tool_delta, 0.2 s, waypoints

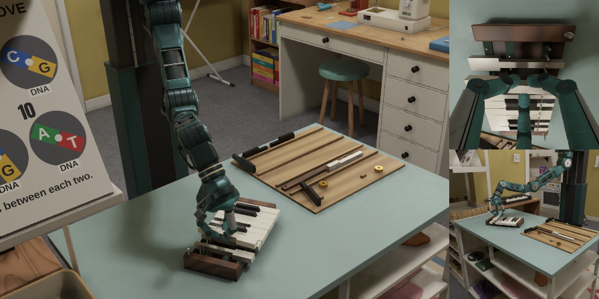R -53 768 1012, 2 100 4, -59 -2 80, 18, tips 0 -16 151, 12 7 151, -19 11 153. Base. Camera 836, -3 47 88, 100 6 0

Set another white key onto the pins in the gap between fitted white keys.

R501498503500498499485t500502500i496498498m507495496 B500500500
